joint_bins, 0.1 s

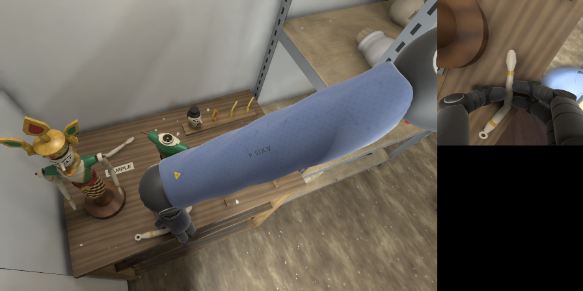R joints 103 5 -129 98 -51 8 -28, 709 75 2, 0 0 -100, -87 -48 0, 9, tips 0 -18 158, 15 13 160, -15 13 160. Torso joints 628. Base. Camera 528 70 801, 44 -23 -87, -33 -94 9

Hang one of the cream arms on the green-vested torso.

130 129 130 130 127 127 131 0 128 128 128 128 128 128 128 128 128 128 128 128 128
